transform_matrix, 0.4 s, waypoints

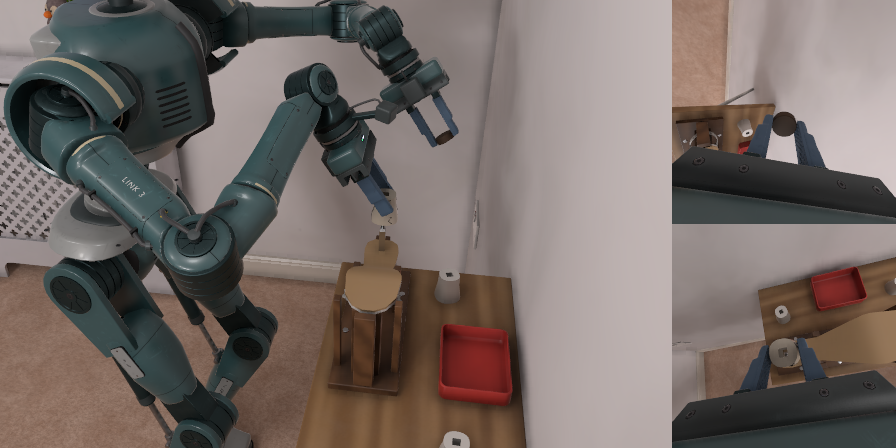R 483 -91 1044, 54 5 -84, 11 -99 0, 37. L 546 110 1066, 59 -14 -80, 81 17 56, 31. Base. Camera 627 -955 1594, -21 80 -56, 97 25 0
right matrix: 0.836 0.107 0.538 0.483 0.093 -0.994 0.054 -0.091 0.540 0.005 -0.841 1.044; gripper: 0.037
left matrix: -0.062 0.809 0.585 0.546 0.976 0.172 -0.135 0.110 -0.210 0.563 -0.800 1.066; gripper: 0.031
base: 0.000 0.000 0.000

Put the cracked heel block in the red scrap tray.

right matrix: 0.810 0.323 0.490 0.552 0.278 -0.946 0.165 -0.154 0.517 0.003 -0.856 1.065; gripper: 0.015
left matrix: -0.061 0.809 0.585 0.546 0.976 0.172 -0.136 0.110 -0.211 0.562 -0.800 1.066; gripper: 0.015
